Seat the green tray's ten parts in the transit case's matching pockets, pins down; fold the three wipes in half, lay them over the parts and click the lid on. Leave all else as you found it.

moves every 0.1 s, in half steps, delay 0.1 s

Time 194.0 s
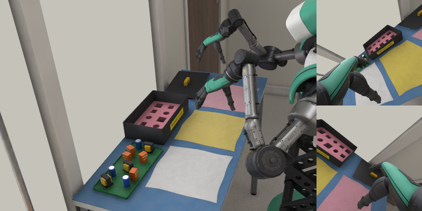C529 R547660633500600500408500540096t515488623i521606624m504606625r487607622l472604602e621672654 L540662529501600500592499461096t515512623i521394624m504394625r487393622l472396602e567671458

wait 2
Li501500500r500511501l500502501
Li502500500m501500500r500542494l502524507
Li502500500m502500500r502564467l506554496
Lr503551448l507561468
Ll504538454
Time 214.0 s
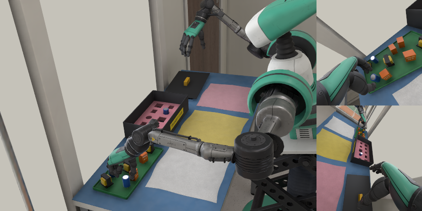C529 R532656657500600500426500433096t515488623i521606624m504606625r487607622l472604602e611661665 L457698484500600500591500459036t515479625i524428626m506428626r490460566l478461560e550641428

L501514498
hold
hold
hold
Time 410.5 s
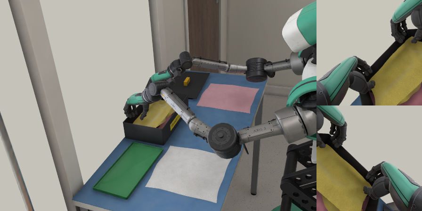C529 R482690612479598504404479518022t515528624i521565625m504565625r487566621l473568610e597670618 L465690569484598513576521439023t515472624i521434625m504434625r487434622l472432610e541667482

R506464499501500498500 L505464496
R509458495500500497500 L508458496
R512452494500500497500e497476508 L512452494498500499500
R515450494498500496500 L515450494497500498500
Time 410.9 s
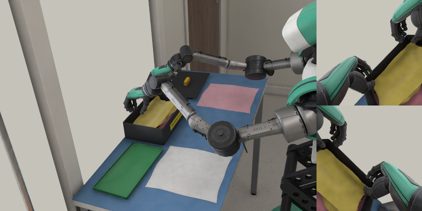C529 R484683612480598504404480518022t515528624i521565625m504565625r487566621l473568610e596668618 L466683569484598513576521439023t515472624i521434625m504434625r487434622l472432610e540665482

R516452495499500494500 L515452494498500496500
R511466496 L512466497498500496500
R505478496 L507478498
L503490500
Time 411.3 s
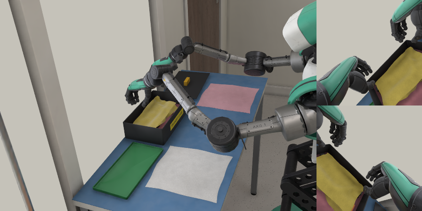C529 R486674611483598504403483519022t515528624i521565625m504565625r487566621l473568610e595663620 L469674568486598511577518438023t515472624i521434625m504434625r487434622l472432610e539661482

hold
hold
hold
R508498493t500494500i500507500m500506500r500506500l500507500 L506500492t500506500i500494500m500494500r500494500l500494500e498498486
R515500484m500507500r500507500 L514500483498500499500m500493500r500493500l500493500
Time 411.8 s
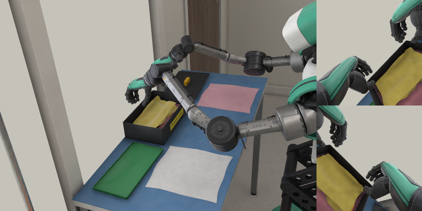C529 R486674611483598503403483519022t515528624i521565625m504565625r487566621l473568610e595663620 L469674568486598511577518438023t515472624i521434625m504434625r487434622l472432610e539660482

R529500467500500497500 L528502464497500498500
R541500451499500494500 L542502449498500496500i500498500
R552502437499498494500 L552504437496498495500
R557502430499498494500 L557502430496498495500
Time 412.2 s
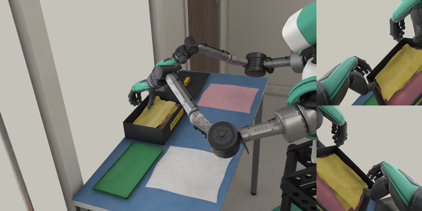C529 R491674604484599503403484519035t515522624i521572625m504572625r487573622l473574610e597666620 L474674561487599510577516438035t515478624i521428625m504428625r487428622l472426610e539662474

R560504430499498492500 L558504429495500494500
R560502430499500492500e506512499 L558506429496500492500
R558506429498498493500e504512498 L557508427496500492500
R557510430498498493500 L558512429495498494500
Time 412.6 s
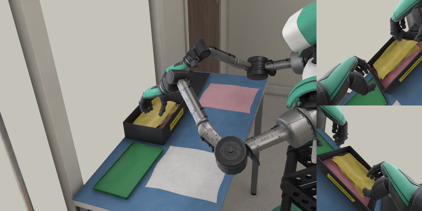C529 R503675590488599502402488518035t515522624i521572625m504572625r487573622l473574610e599670621 L486675547490599507578512439035t515478624i521428625m504427625r487427622l472426610e543666459

R557522433499498492500 L556524432495498494500
R555530436 L556534435495500494500e537496423
R554538438499498494500 L555540436495500494500
R554542438498498493500 L554542438498498493500
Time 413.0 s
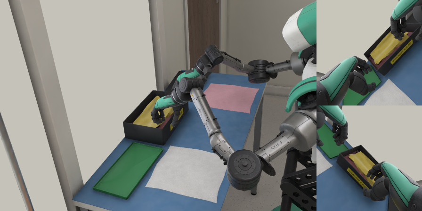C529 R515679576492600502402492517035t515522624i521572625m504572625r487573622l473574610e600674619 L497679532493600505579508439035t515478624i521428625m504427625r487427622l472426610e549666443

R554544438498500493500 L554544438498498493500
R552542439499500494500 L554544438496500495500
R549540444499498494500 L550540443496500495500
R544534450499498494500 L545536449496500495500
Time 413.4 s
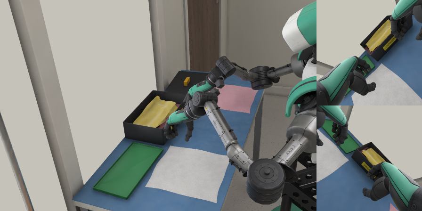C529 R526688563496600501402496517035t515522624i521572625m504572625r487573622l473574610e602681616 L509688519497600502580504440035t515478624i521428625m504427625r487427622l472426610e560662427

R530524465 L531526463
R517514478500500497500 L519516479
R507508491 L509506492
L502502497
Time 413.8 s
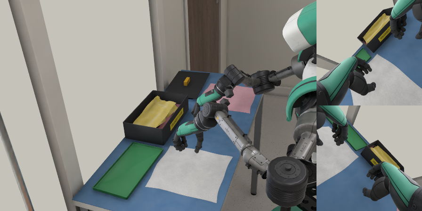C529 R533693555498600500401498516035t515522624i521572625m504572625r487573622l473574610e603684613 L515693511498600501580502440035t515478624i521428625m504427625r487427622l472426610e568654418

hold
hold
B500501500
B500507500
B500519500
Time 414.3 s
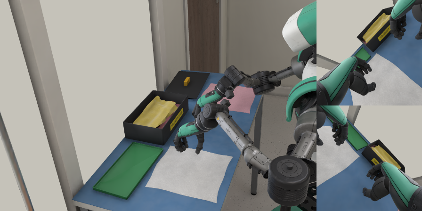C529 R533694555499600500401499516035t515522624i521572625m504572625r487573622l473574610e603684613 L516694511499600501580501440035t515478624i521428625m504427625r487427622l472426610e569653417

B500533500
B500543500
B500549500
B500549500
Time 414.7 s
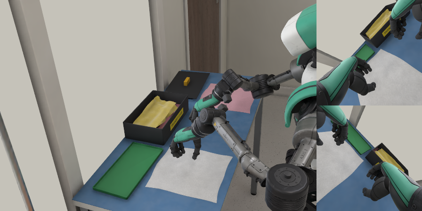C529 R528694544498600500401499516035t515522624i521572625m504572625r487573622l473574610e598684602 L511694500499600501580501440035t515478624i521428625m504427625r487427622l472426610e564653406

B500545499
B500535500
B500523500
hold
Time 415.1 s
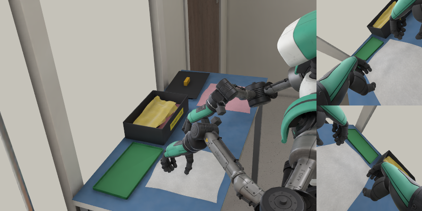C529 R521694526499600500401499516035t515522624i521572625m504572625r487573622l473574610e591684585 L504694483499600501580502440035t515478624i521428625m504427625r487427622l472426610e557653389

hold
hold
hold
hold
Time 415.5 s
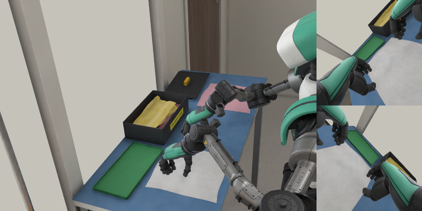C529 R520694525499600500401499516035t515522624i521572625m504572625r487573622l473574610e590684583 L503694481499600501580501440035t515478624i521428625m504427625r487427622l472426610e556653387

hold
hold
hold
hold
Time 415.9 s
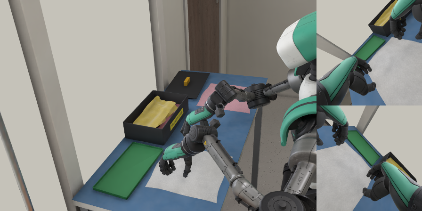C529 R520694525499600500401499516035t515522624i521572625m504572625r487573622l473574610e590684583 L503694481499600501580501440035t515478624i521428625m504427625r487427622l472426610e556653387

hold
R500504500 L500504500
R500508500 L500508500
R500520500 L500520500
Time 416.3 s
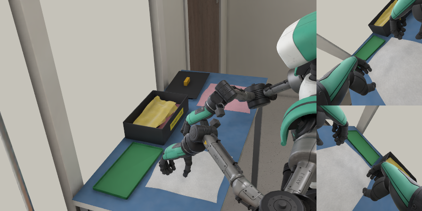C529 R520694525499600500401499516035t515522624i521572625m504572625r487573622l473574610e590684583 L503694481499600501580502440035t515478624i521428625m504427625r487427622l472426610e556653387

R500528500 L501530498
R500536500 L501538498
R500540500 L500540500
R500540500 L500540500
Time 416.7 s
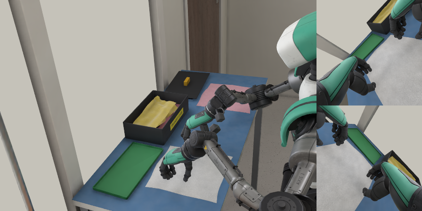C529 R520699525499600500401499516035t515522624i521572625m504572625r487573622l473574610e592687583 L503700481499600501580501440035t515478624i521428625m504427625r487427622l472426610e557654387

R500534500 L502534501
R500524500500498500500 L502524501
R500514500 L500514500
R500506500 L500506500
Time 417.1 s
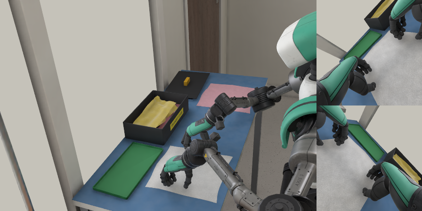C529 R520707525499600500401499516035t515522624i521572625m504572625r487573622l473574610e595689584 L503707481499600501580501440035t515478624i521428625m504427625r487427622l472426610e557656387

hold
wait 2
R500500500 L500500500
R500502500 L500504500
R500506500 L500506500
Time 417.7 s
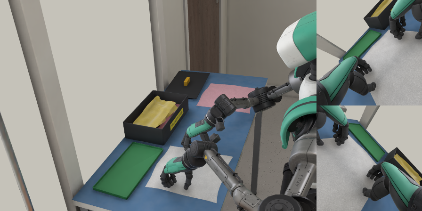C529 R520708525499600500401499515035t515522624i521572625m504572625r487573622l473574610e595689584 L503708481499600501580501440035t515478624i521428625m504427625r487427622l472426610e557656387

R500506500 L500506500
R500506500 L500506500
R500506500 L500508500
R500508500 Lt501500500
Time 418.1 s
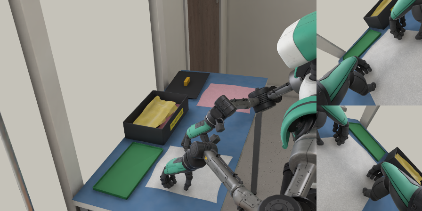C529 R520709525499600500401499515035t515522624i521572625m504572625r487573622l473574610e596690584 L503709481499600501580502440036t514478624i521428625m504427625r487427622l472426610e557656387

R500510500
Rt501499501 L500506500t501501501
Rt501498501
hold
Lt502501501
hold
R499508502t501504500i500495500m500495500r500494500l500496500 Lt501495500i500506500m500505500r500506500l500505500
R497508500t500510500i500489500m500489500r500489500l500490500 L497508500t501494500i500511500m500511500l500510500
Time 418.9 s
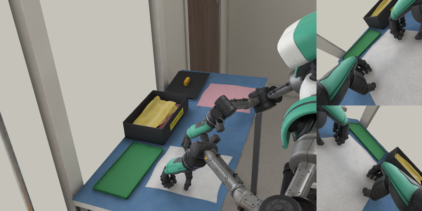C529 R520709525499600500401499515035t515522624i521572625m504573625r487573622l473574610e596690584 L503708481499600501580501440035t514478625i521428625m504427625r487427622l472426610e557657388

R496506502t501506499i500498500m500499500r500495500l500495500 L497506500t501494500i500505500r500506500
R493506502t502520495i500492498m500497499r500496500l500496500 L496506502t501493500i500506500m500505500r500506500
Rt504533489i499487495m500494497r500497500l500496500 L493506502t501492499m500502500
R493506502t504532488i499485495m500491497 Lt501491499i500503500
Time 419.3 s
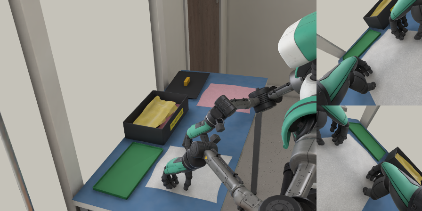C529 R520709525499600500401499515025t515527624i521565625m504567625r487565622l472567610e596690583 L503708481499600501580501440025t514477625i521436626m504438625r487435622l472435610e557657388

R496504502t502517493 L493506502t501488498i500503499m500503500r500507499l501506500
R496502502t501509496i500492498m500495499r500497500l500498500 Lt502481496i500505498m500504499l500507500
R494502501t501508497r500497500l500498500 L495506504t502479494i500507497m500505498r500506500
R500500500t499483507i500504503m500503503r500501500l500501500 L500500500500500500500t500497500i500498501m500498500r500496500l500496499
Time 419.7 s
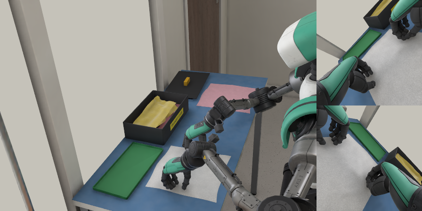C529 R519709525499600500401499515000t516549618i521557622m504558622r487561622l472563610e596690583 L502709481499600500580501440015t515470625i521441625m504440625r487442621l472440610e556658388

Rt500495503i500503501m500503502r500498500l500498500
Rt501507498i500497499m500499501r500497500l500497500 Lt499508503
Rt503522491i500491497m500495499r500496500l500496500 Ll500498500
Rt502518492
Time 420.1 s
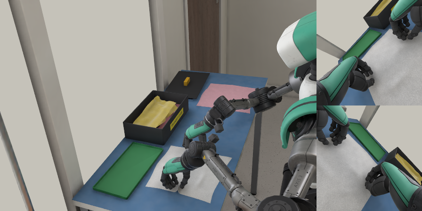C529 R519709525499600500401498515000t516544621i521557623m504559624r487559622l472561610e596690583 L502709481499600500580501440012t515466624i521439626m504439625r487439621l472436609e556658388

Rt499484504i500505502m500504502r500504500l500504500
Rt500483505i500506502r500505500 Lt500501500
Ri500507502
R500502500i500508502m500504501 L497498500
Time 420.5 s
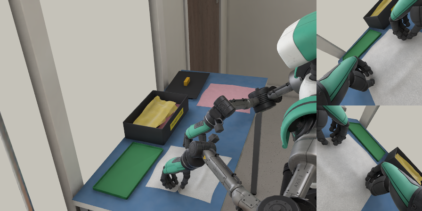C529 R519709525498600500401498515003t515539623i521557624m504558624r487560622l472562610e596690584 L502708481499600500580501440013t515467625i521439626m504438625r487438621l472436609e556658388

R500498500500500500500t500493502m500503501 L497496500502500501500
R502492501500500503500t500493502i500506502m500503501 L497492500503500502500
R502488501t500493501m500501500 L497490500502500504500
R502488501499500504500t500498500i500498500m500499500 L497490500502498504500
